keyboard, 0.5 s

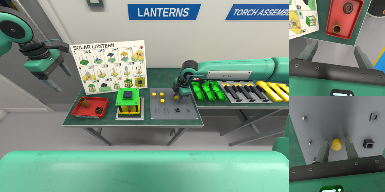R 205 484 365, 0 100 0, 17 0 -99, 38. L -360 298 317, 0 100 1, 1 1 -100, 90. Base. Head 0 52. Camera 514, 0 79 61, 100 0 0

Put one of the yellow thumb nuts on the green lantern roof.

R> x38
